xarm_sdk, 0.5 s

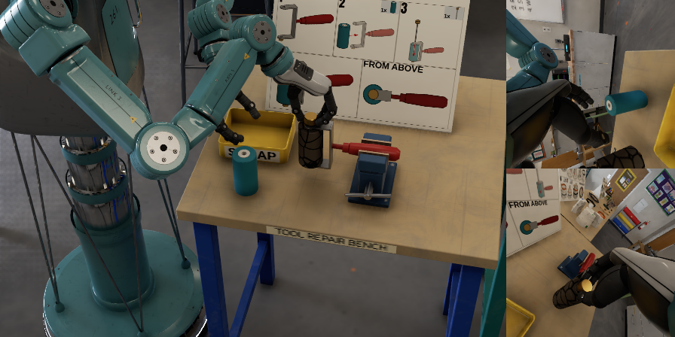R 511 -158 169, 1 1 -100, 98 -21 1, 22, tips 15 25 125, 24 63 125, 6 62 125. L 378 -164 152, 63 -29 -72, 42 91 0, 66, tips 15 -7 125, 21 -87 126, 4 -88 125. Base. Camera 494 -1429 1245, -6 72 -69, 100 4 -5
right.set_servo_cartesian([511.0, -158.4, 168.6, 179.5, -0.7, 78.2])
right.set_gripper_position(198)
right.move_thumb(14.6, 25.2, 124.7)
right.move_index(23.7, 62.6, 125.4)
right.move_middle(6.4, 62.5, 125.2)
left.set_servo_cartesian([378.0, -163.9, 151.8, 180.0, 44.1, 154.9])
left.set_gripper_position(581)
left.move_thumb(15.2, -6.8, 124.8)
left.move_index(21.1, -87.0, 125.7)
left.move_middle(4.2, -87.8, 125.3)
base.move(0.0, 0.0, 0.0)

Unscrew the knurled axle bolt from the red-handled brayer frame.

right.set_servo_cartesian([511.4, -158.3, 167.1, 179.7, 0.0, 97.8])
right.set_gripper_position(33)
right.move_thumb(16.5, 48.1, 118.4)
right.move_index(22.5, 55.6, 122.7)
right.move_middle(5.6, 52.9, 120.9)
left.set_servo_cartesian([378.1, -163.5, 151.9, 180.0, 44.1, 154.9])
left.set_gripper_position(584)
left.move_thumb(15.4, -6.4, 124.8)
left.move_index(21.1, -87.2, 125.7)
left.move_middle(4.2, -88.5, 125.3)
base.move(0.1, -0.1, 0.0)
